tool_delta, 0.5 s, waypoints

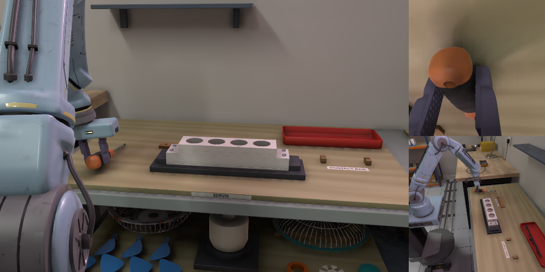R -259 327 821, 14 99 3, -98 13 15, 32. Base. Camera 367, 0 32 95, 100 1 0

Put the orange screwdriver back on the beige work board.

R502502511501506501515
